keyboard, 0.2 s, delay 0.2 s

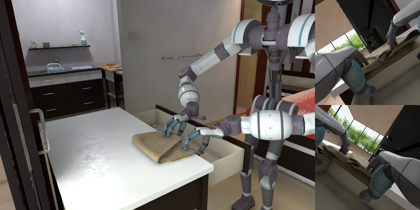R 63 542 1108, -43 77 -47, -52 -64 -57, 80, tips 21 8 153, 30 108 154, 6 108 155. L 152 545 966, -59 77 -24, 71 63 31, 80, tips 21 -8 153, 30 -108 155, 6 -108 154. Base. Camera 1394, -1 30 95, 100 3 0

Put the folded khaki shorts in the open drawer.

R> d1 w1 x15 middle 0 0 -1 L> d1 w1 x1
